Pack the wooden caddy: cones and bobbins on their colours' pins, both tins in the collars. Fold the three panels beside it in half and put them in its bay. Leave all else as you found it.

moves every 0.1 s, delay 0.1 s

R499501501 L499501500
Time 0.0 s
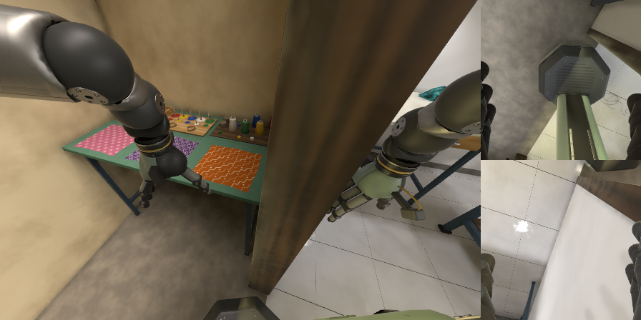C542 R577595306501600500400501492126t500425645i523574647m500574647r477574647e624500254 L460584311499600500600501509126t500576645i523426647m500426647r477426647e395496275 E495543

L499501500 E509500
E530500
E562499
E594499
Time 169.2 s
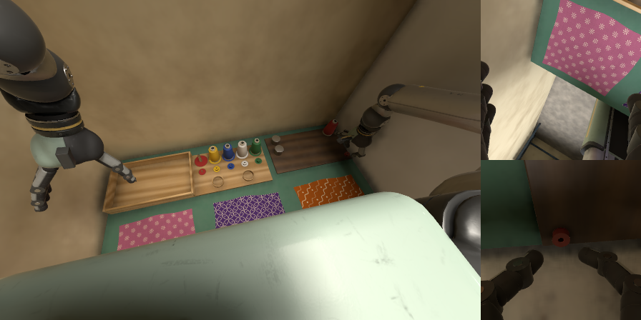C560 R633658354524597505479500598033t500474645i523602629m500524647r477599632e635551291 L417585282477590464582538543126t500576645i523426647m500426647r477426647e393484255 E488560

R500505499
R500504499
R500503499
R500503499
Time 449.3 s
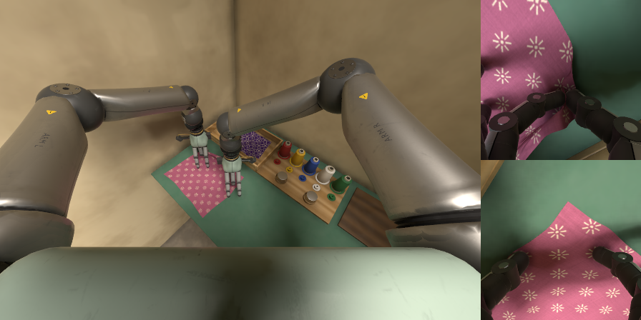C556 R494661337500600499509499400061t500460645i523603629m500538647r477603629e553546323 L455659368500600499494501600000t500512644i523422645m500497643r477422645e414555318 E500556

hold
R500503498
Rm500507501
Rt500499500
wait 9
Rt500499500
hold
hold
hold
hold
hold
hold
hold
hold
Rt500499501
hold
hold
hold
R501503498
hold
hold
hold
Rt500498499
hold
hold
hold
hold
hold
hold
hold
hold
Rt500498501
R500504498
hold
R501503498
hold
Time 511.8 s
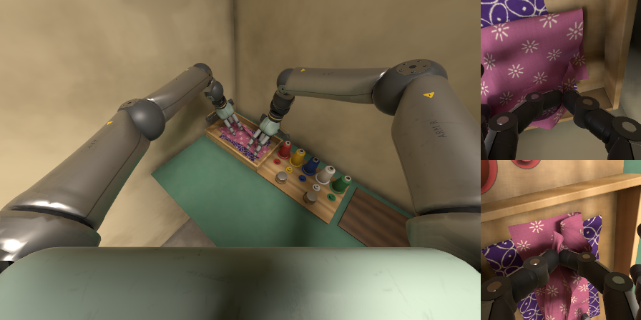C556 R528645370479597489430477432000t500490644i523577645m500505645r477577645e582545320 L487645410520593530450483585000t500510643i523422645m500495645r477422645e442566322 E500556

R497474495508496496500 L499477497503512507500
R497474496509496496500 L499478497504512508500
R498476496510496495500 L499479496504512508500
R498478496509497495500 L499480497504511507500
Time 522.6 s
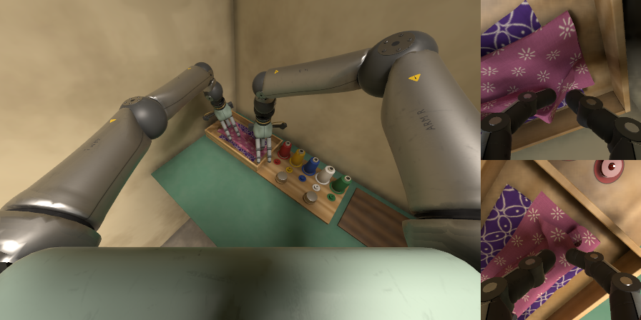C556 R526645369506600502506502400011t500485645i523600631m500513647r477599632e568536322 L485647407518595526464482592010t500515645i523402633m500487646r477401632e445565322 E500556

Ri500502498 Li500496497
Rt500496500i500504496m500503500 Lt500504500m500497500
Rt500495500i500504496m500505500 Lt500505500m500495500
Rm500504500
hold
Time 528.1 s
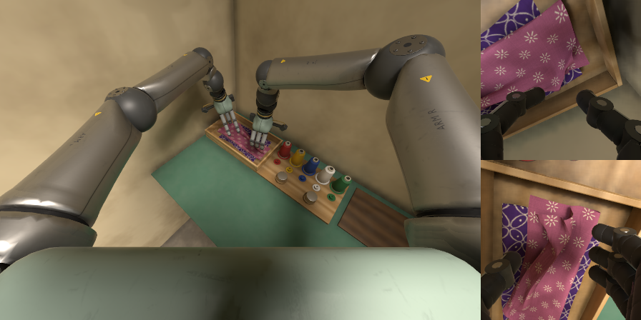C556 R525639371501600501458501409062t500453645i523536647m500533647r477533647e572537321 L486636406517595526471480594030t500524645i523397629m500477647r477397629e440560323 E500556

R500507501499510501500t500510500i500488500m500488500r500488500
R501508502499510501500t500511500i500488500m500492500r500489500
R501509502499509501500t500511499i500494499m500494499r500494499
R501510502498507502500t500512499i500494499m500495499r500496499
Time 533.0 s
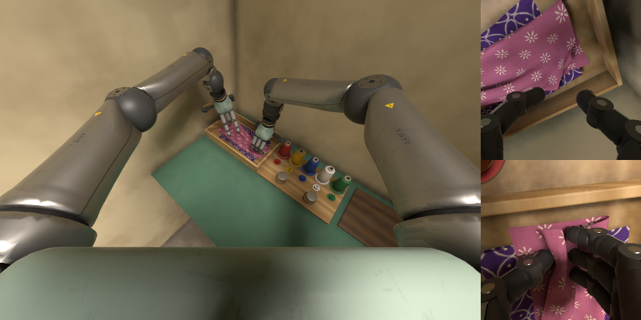C556 R527657372489599488434484426013t500484645i523514646m500515647r477514646e570553323 L486636406517595526471480594030t500524645i523397629m500477647r477397629e440560323 E500556

R499500497499500501500i500502500m500502500r500502500
R498500497500500500500t500494500i500504500m500504500r500504500
R498500496502500499500t500498500i500502500m500502500r500502500
R498500496502500498500t500495500i500505500m500504500r500505500
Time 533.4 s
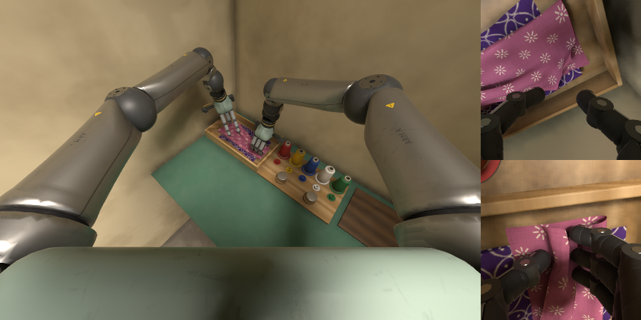C556 R527657371490599489434484426020t500480645i523518646m500518647r477518646e571553323 L486636406517595526471480594030t500524645i523397629m500477647r477397629e440560323 E500556

R498500497502500498500t500498500i500502500m500502500r500502500
R497500497502500498500t500495500i500505500m500505500r500505500
R498500497t500499500i500502500m500502500r500502500
R498500496501500499500t500496500i500504500m500505500r500505500
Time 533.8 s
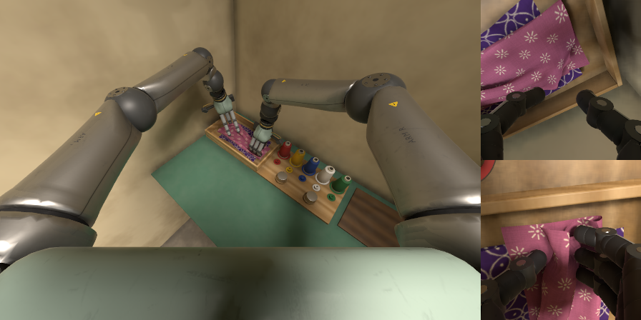C556 R526656371492599491434488426028t500476645i523522646m500522647r477522646e571552323 L486636406517595526471480594030t500524645i523397629m500477647r477397629e440560323 E500556

R498500496502500499500t500498500i500502500m500502500r500502500
R498500497502500499500t500495500i500504500m500505500r500504500
R498500497501500499500t500498500i500501500m500501500r500501500
R498501497501500499500t500496500i500504500m500504500r500504500
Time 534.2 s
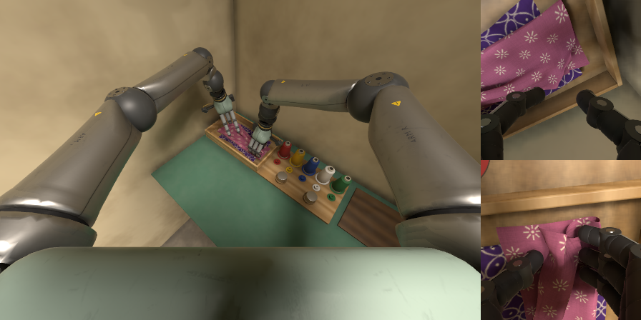C556 R525656369494600493434491426035t500473645i523525646m500526647r477525646e572552322 L486636406517595526471480594030t500524645i523397629m500477647r477397629e440560323 E500556

R498501497t500499500i500502500m500501500r500501500
R498500497501500499500t500496500i500505500m500504500r500505500
R498500497t500499500i500501500m500501500r500501500
R498500497t500495500i500504500m500504500r500504500
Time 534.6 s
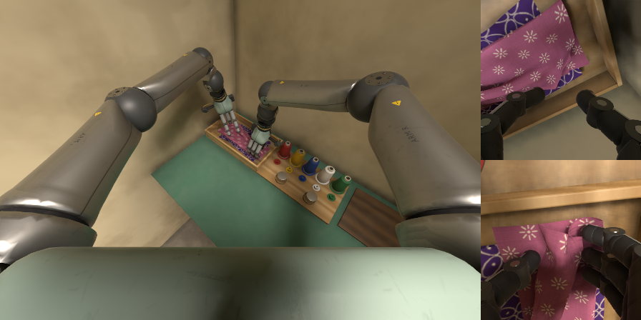C556 R524656369495600495433493426041t500470645i523529647m500528647r477529647e572552322 L486636406517595526471480594030t500524645i523397629m500477647r477397629e440560323 E500556

R498501497t500498500i500501500m500501500r500501500
R498501497t500495500i500504500m500504500r500504500
R498500496501500499500t500493500i500507500m500507500r500507500
R499500497t500492500i500508500m500509500r500508500
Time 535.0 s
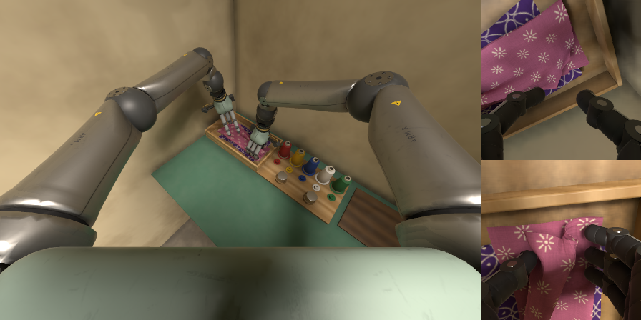C556 R523657368495600495433493426047t500467645i523532647m500531647r477531647e572552322 L486636406517595526471480594030t500524645i523397629m500477647r477397629e440560323 E500556

hold
hold
Rm500501500r500502500
hold
hold
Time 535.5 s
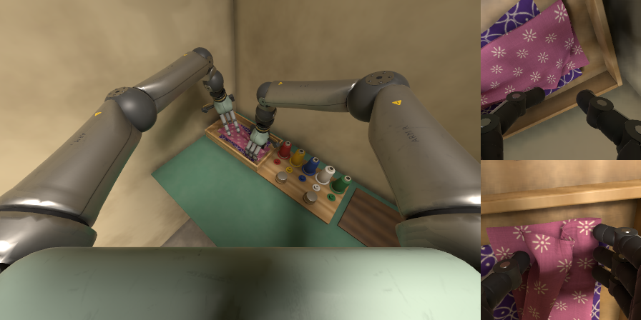C556 R523656367496600496433494426061t500460645i523538647m500539647r477539647e572551322 L486636406517595526471480594030t500524645i523397629m500477647r477397629e440560323 E500556

R500499499m500499500r500499500
R501498498t500502500i500498500m500498500r500498500
R501499499499500501500i500499500m500499500r500499500
R501500500498500502500t500506500i500497500m500497500r500497500
R501501500498500502500t500503500
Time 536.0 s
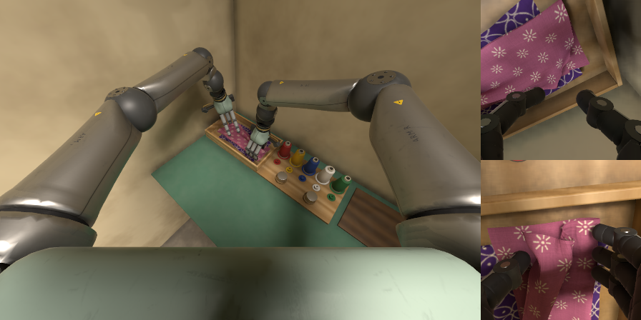C556 R523656368495600495433493426059t500461645i523538647m500538647r477538647e572551322 L486636406517595526471480594030t500524645i523397629m500477647r477397629e440560323 E500556

R501501500t500505500i500495500m500495500r500495500
R501500500t500504500i500495500m500495500r500495500
R501500500t500505500i500495500m500495500r500495500
Rt500505500i500495500m500495500r500495500
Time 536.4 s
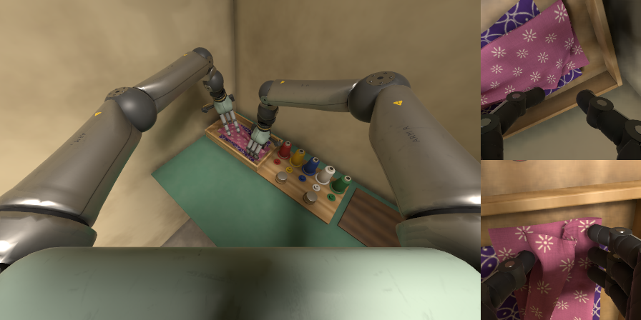C556 R524656368494600493434491426049t500466645i523533647m500533647r477533647e573552322 L486636406517595526471480594030t500524645i523397629m500477647r477397629e440560323 E500556

R501500500t500502500i500499500m500498500r500499500
R502500500t500507498i500497499m500496499r500497499
Rt500503500i500497500m500497500r500497500
Rt500505500i500495500m500495500r500495500
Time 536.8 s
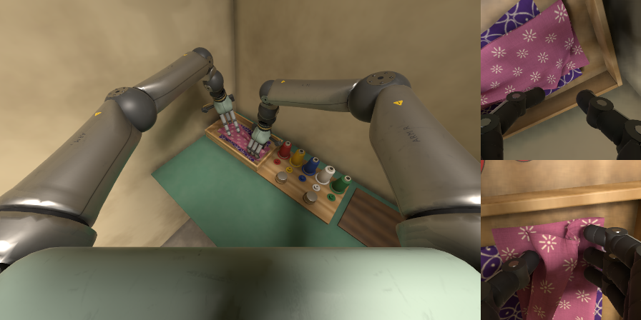C556 R525656368494600493434491426040t500471644i523529646m500529646r477529646e573552322 L486636406517595526471480594030t500524645i523397629m500477647r477397629e440560323 E500556

R501501500m500495500
Rt500504500i500495500m500495500r500495500
R501501500t500504500i500495500m500495500r500495500
R501500500t500504500i500495500m500495500r500495500
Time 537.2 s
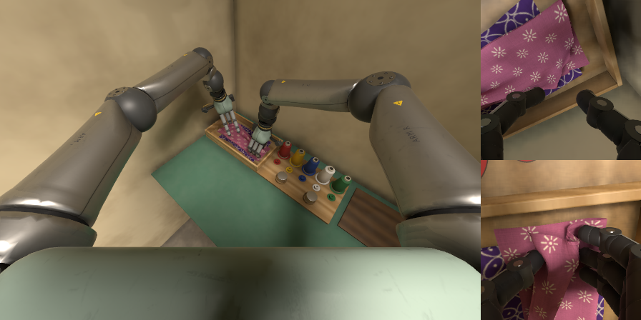C556 R525656369494600493434491426031t500475645i523524646m500523647r477524646e573552322 L486636406517595526471480594030t500524645i523397629m500477647r477397629e440560323 E500556

Rt500504500i500495500m500495500r500495500
R501500500t500504500i500495500m500495500r500495500
Rt500504500i500495500m500495500r500495500
R501501500t500504500i500495500m500495500r500495500
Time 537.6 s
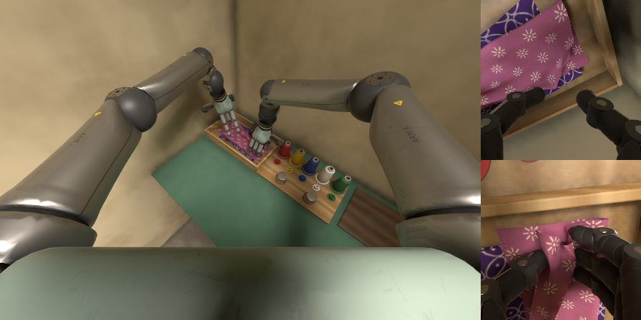C556 R525656369494600493434491426021t500479645i523518646m500518647r477518646e573552322 L486636406517595526471480594030t500524645i523397629m500477647r477397629e440560323 E500556

R502501500t500504500i500495500m500495500r500495500
Rt500504500i500495500m500495500r500495500
R501500499t500504500i500495500m500495500r500495500
R501500500t500504500i500495500m500495500r500495500
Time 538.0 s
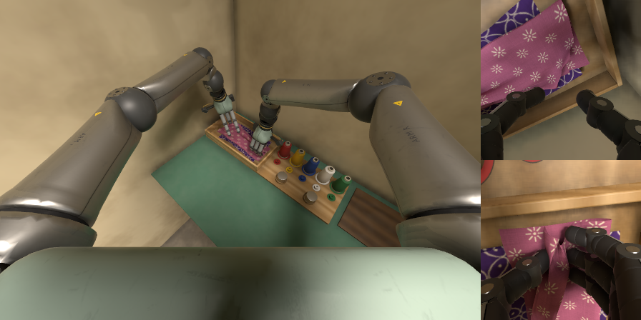C556 R526656369494600493434491426011t500484645i523513647m500512647r477513647e573552322 L486636406517595526471480594030t500524645i523397629m500477647r477397629e440560323 E500556

Rt500504500i500495500m500495500r500495500
Rt500504500i500495500m500495500r500495500
Rt500504500i500495500m500494500r500495500
Rt500504500i500495500m500494500r500495500
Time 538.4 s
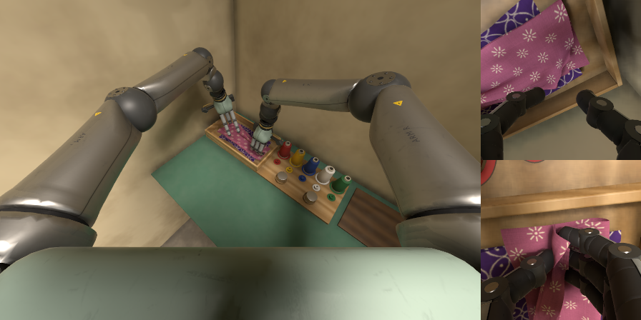C556 R526656370494600493434491426001t500488645i523507647m500507647r477507647e573552322 L486636406517595526471480594030t500524645i523397629m500477647r477397629e440560323 E500556

Rt500505500i500495500m500494499r500495500
Ri500495500r500495500
Rt500502499i500499499m500496498r500499499
Rt500508497i500497499m500492497r500497499
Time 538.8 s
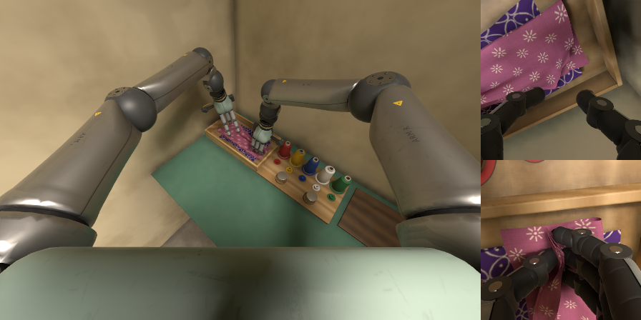C556 R526656370494600493434491426000t500488646i523502647m500506648r477502647e573552322 L486636406517595526471480594030t500524645i523397629m500477647r477397629e440560323 E500556

R501500499t500513494i500495497m500489495r500495497
Rt500515493i500494497m500487495r500494497
hold
hold
hold
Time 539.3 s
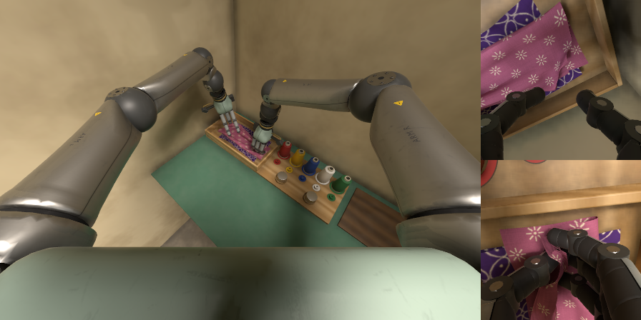C556 R526656370494600493434491426000t500491645i523497644m500507649r477497644e573552322 L486636406517595526471480594030t500524645i523397629m500477647r477397629e440560323 E500556

R498500497
R496499495501499499500
R493497492502499498500
R489497489502500498500
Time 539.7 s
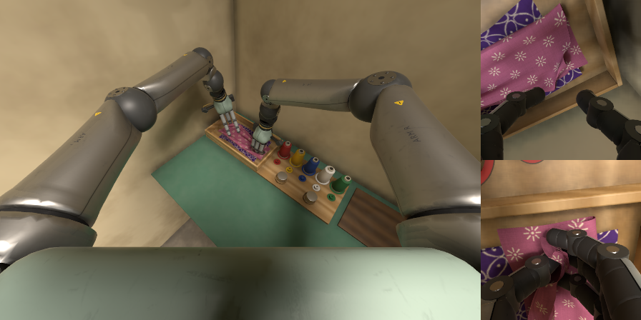C556 R526656369495600494434492425000t500491645i523497644m500508649r477496644e573551322 L486636406517595526471480594030t500524645i523397629m500477647r477397629e440560323 E500556

R488499487502500498500
R488501487502500498500
R491502490
R495503493
